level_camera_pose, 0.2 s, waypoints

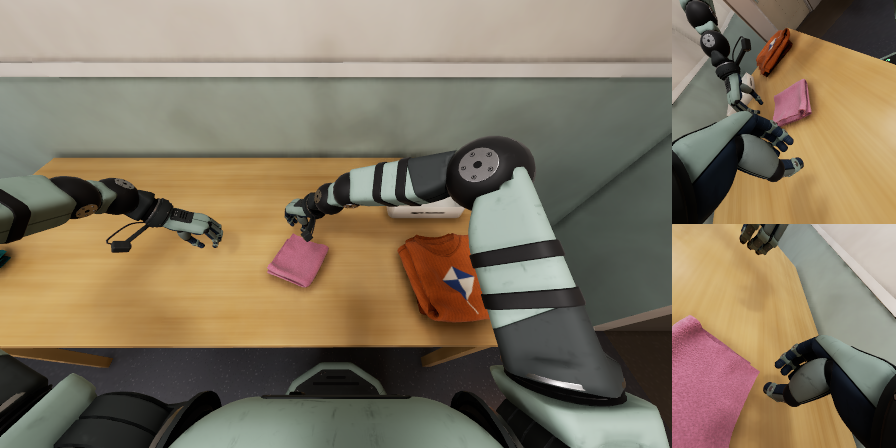R -110 523 400, -8 100 5, -82 -9 56, 22, tips 13 22 105, 18 57 105, 3 56 105, -10 57 102. L -328 486 312, -1 100 0, -98 0 -18, 20, tips 12 -23 104, 18 -56 105, 4 -55 105, -11 -56 102. Base. Head 0 52. Camera 618, 0 79 61, 100 0 0
R472631350492600505418491556022t500500500i500500500m500500500r500500500 L418622328499600500402500482020t500500500i500500500m500500500r500500500 B500500500 E500500

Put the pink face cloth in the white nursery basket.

R473631348492600505417490556030t500495500i500506500m500506500r500506500 L418622328499600500402499482019
